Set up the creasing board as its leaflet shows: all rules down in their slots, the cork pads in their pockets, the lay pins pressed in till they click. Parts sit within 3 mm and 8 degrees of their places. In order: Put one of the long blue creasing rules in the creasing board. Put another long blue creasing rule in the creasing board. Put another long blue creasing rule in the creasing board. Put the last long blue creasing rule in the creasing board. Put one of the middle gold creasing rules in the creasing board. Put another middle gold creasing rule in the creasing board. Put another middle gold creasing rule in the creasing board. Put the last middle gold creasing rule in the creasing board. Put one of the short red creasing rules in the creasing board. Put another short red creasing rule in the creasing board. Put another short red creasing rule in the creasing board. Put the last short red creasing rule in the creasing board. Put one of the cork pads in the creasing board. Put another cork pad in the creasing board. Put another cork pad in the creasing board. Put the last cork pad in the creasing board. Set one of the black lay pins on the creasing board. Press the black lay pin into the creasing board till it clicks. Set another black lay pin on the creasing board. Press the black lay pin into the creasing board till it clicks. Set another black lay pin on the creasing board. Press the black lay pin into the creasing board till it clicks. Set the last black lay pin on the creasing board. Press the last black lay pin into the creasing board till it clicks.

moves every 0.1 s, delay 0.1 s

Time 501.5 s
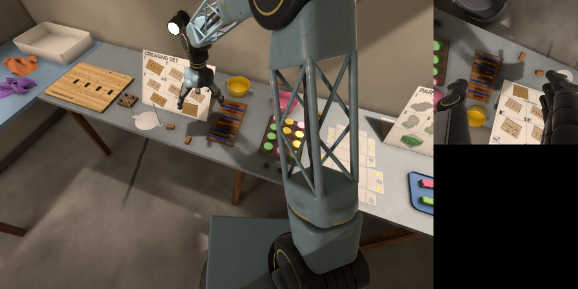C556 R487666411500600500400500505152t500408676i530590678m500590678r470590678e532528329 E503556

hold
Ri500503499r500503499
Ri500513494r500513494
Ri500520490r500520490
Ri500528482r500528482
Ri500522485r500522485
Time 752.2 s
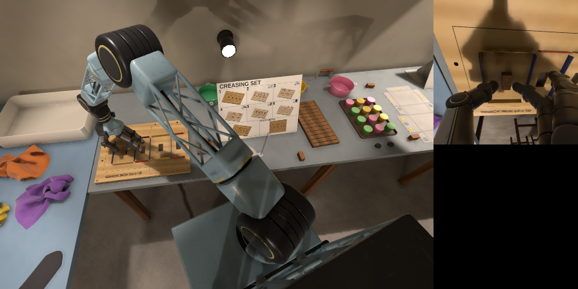C556 R387719385510598481599493514029t500472676i530597676m500525677r470597675e455574354 E475556

R522459500501495500500t500489500i500513491m500512500r500516489e522463495
R530454499501492500500t500491500i500509493m500510500r500514489e527458492
R536454499501491500500i500509492
R540456498500491500500i500508493r500506495
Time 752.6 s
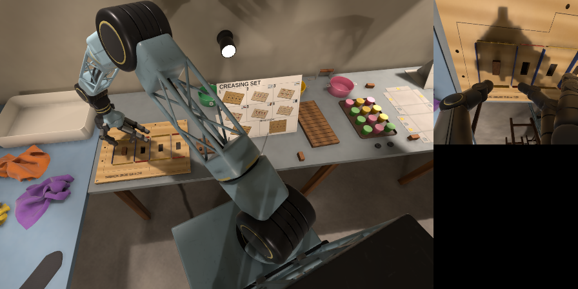C556 R395703385510598483598493520053t500461676i530617664m500537678r470618662e463559352 E475556

R543458498500491500500
R544460499500490499500
R545462498501490499500
R546463498501490500500e537465485
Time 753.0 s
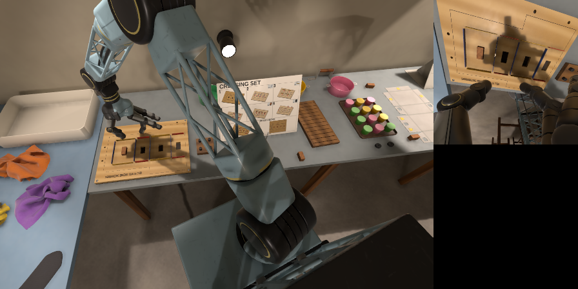C556 R412686385511598486594494532058t500458676i530624657m500540678r470624657e477542346 E475556

R549466499501490500500e540467485
R552469500500489500500
R553474499500489500500
R554477498500489500500
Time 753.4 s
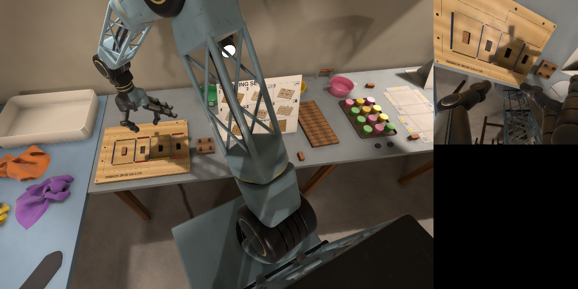C556 R431672384512599490589494546058t500458676i530624657m500540678r470624657e493527339 E475556

R556480498501489500500
R557483498501489500500
R559487499501489500500
R559490499500489500500
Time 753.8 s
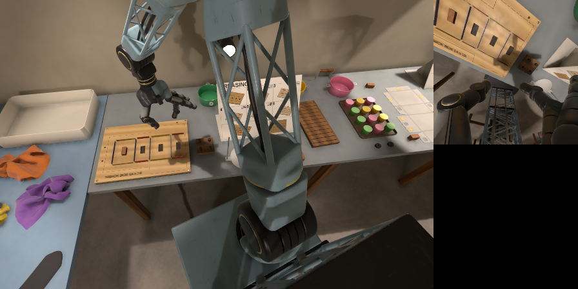C556 R454663384512599493580494559058t500458676i530624657m500540678r470624657e508517329 E475556

R559492499500489500500
R559494498501489500500
R560496498501489500500
R559498498500489500500
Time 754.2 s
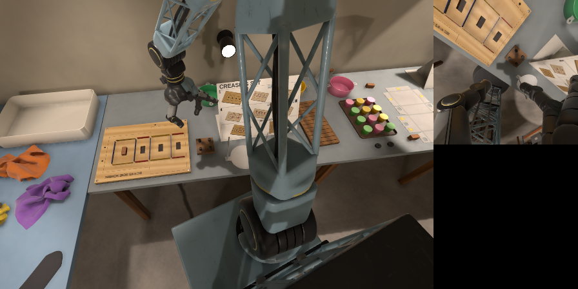C556 R478660383511599496570495571058t500458676i530624657m500540678r470624657e520510319 E475556

R559499499500489500500
R559500498501489501500
R560500497501489501500
R560502498501489501500
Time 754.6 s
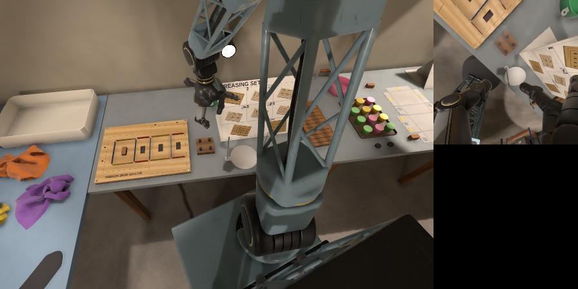C556 R503659383510599499558495582058t500458676i530624657m500540678r470624657e529507311 E475556

R559504499500489500500
R559506499500489500500
R559508499500489500500
R559510498501489501500e519500501
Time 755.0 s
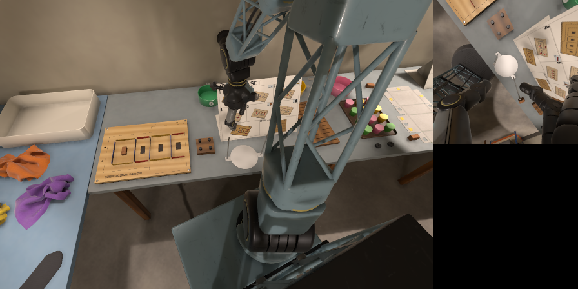C556 R527661382508600501544496590058t500458676i530624657m500540678r470624657e536505306 E475556

R558513498501489501500
R560516498501488501500
R560520498500489501500
R555523499500490500500
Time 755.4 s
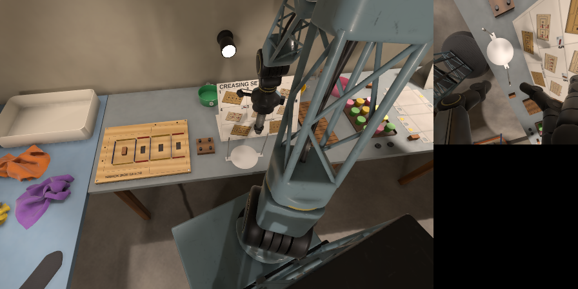C556 R551666382505600503529496596058t500458676i530624657m500540678r470624657e544506308 E475556

R553526499500490500500
R551530498500490500500
R549533498500490501500
R547536499500490501500
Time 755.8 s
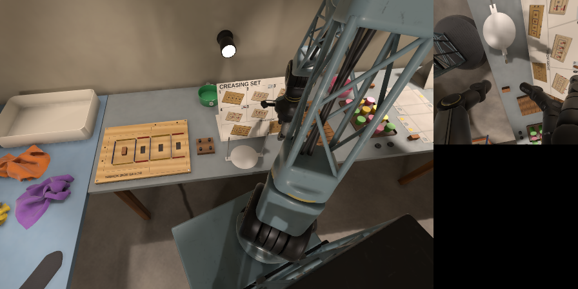C556 R573677381503600503514497599058t500458676i530624657m500540678r470624657e555510318 E475556

R547537500501491500500
R545539499501491500500
R544539499500491500500
R541540499500492500500
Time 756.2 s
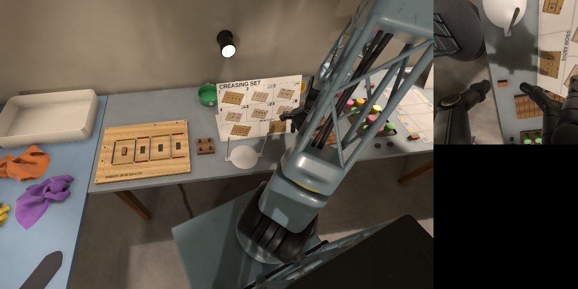C556 R592692381501600503500497600058t500458676i530624657m500540678r470624657e573519330 E475556

R536540500500493500500
R527536499500494500500
R517530500
R509521500501499500500
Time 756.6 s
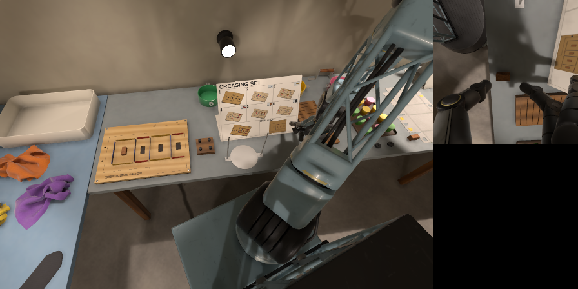C556 R607708380499600502490498599058t500458676i530624657m500540678r470624657e590532338 E475556

R503512500
R501505500
R499503500
hold
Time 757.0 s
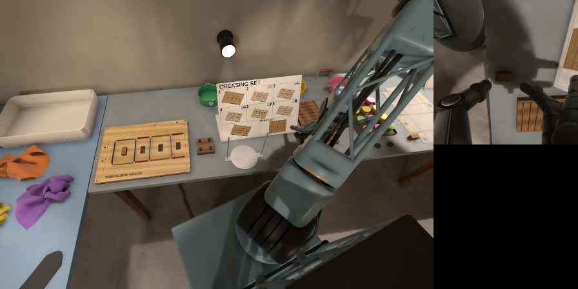C556 R609715380499600503489497599058t500458676i530624657m500540678r470624657e595536341 E475556

hold
hold
hold
R499511499500499500500
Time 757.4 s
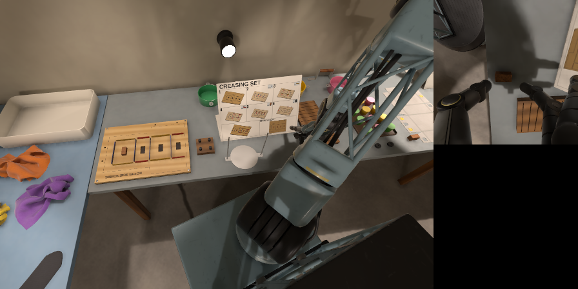C556 R609715380499600503489497599058t500458676i530624657m500540678r470624657e595537342 E475556

R499522497
R499526497500499500500
R499521499
R499512499
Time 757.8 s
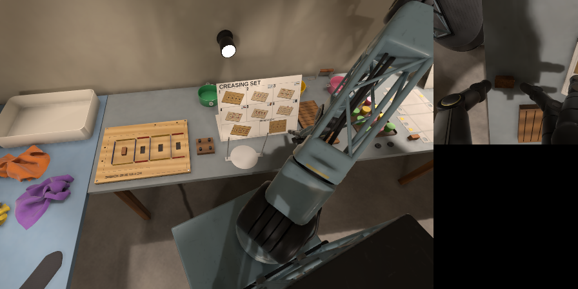C556 R609723379499600503488497599058t500458676i530624657m500540678r470624657e597542346 E475556

hold
hold
Rt500501500m500499500
Rt500505500m500496500
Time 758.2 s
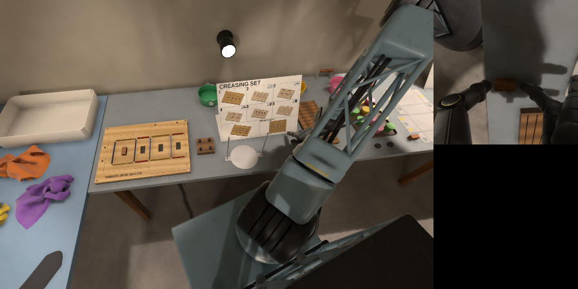C556 R609725379499600503487497599058t500458676i530624657m500540678r470624657e598544349 E475556

hold
Rt500505500m500496500
Rt500505500m500496500
Rt500505500m500496500
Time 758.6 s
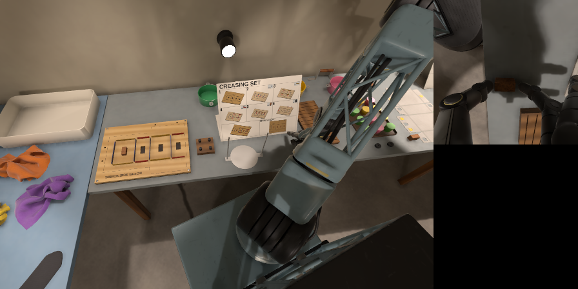C556 R609725379499600503487497599050t500463676i530624657m500536678r470624657e597544349 E475556

Rt500505500m500496500
Rt500505500m500496500
Rt500505500m500496500
Rt500501500m500499500
Rt500508498i500497503m500486497r500497503
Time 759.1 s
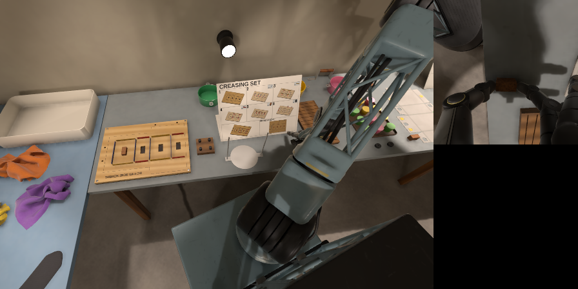C556 R609725379499600503488497599041t500468676i530624657m500532678r470624657e597544349 E475556

Rt500517494i500493506m500473491r500493506
R500499500t500524491m500464485
R500493500i500492506m500466486r500492506
R500486500t500524492i500492506m500465486r500492506
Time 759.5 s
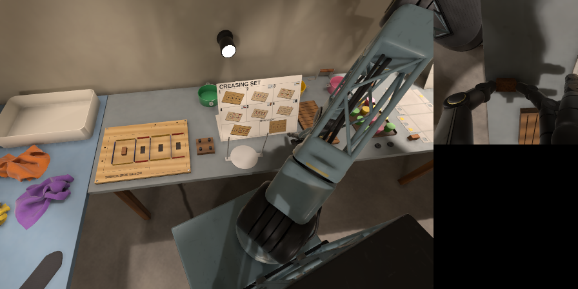C556 R609725379499600503488497599037t500469675i530618662m500530677r470618662e597544348 E475556

R500479499i500492506r500492506
R500477500i500492505r500492505
R501484500i500492505r500492505
R500494500i500492505r500492505
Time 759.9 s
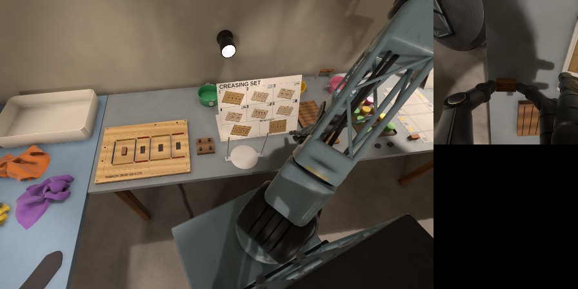C556 R609717379500600504488496599037t500470675i530609669m500530677r470609669e595538343 E475556

Ri500492505r500492505
hold
hold
hold
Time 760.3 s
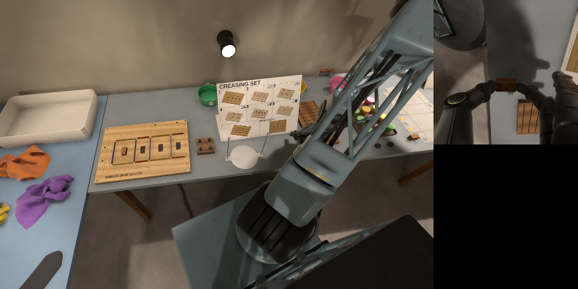C556 R609716379499600503488497599037t500470675i530601674m500530677r470601674e595537342 E475556

R496488500
R489474499
R480461498
R473456497500500501500e475469469
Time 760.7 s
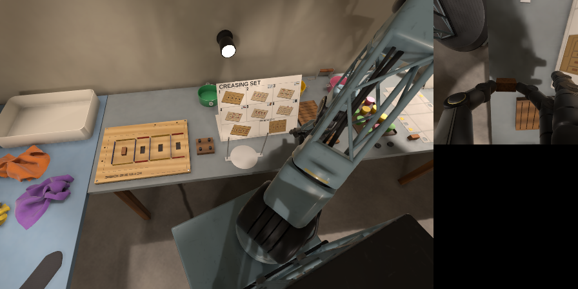C556 R606709379500600504488496599037t500470675i530600675m500530677r470600675e592533339 E475556

R467455498e473468465
R463455497500500502500e471470465
R459457497
R458458497500500503500
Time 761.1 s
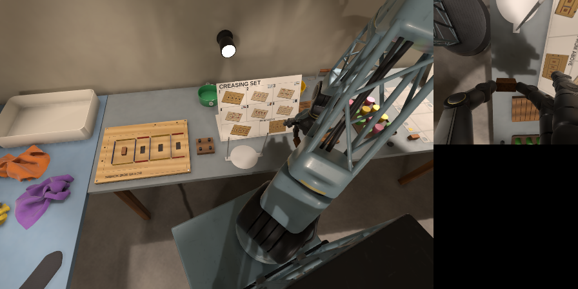C556 R592691378498600504487496599037t500470675i530600675m500530677r470600675e580520326 E475556

R456460497
R455462496500500503500
R451466496500499503500
R449470495500500503500
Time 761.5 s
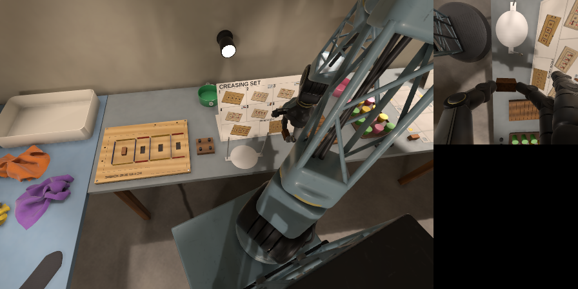C556 R574675377496600505488495599037t500470675i530600675m500530677r470600675e565510312 E475556

R446474495500500503500
R445478494500500503500
R443483494500500504500
R442486493500500504500
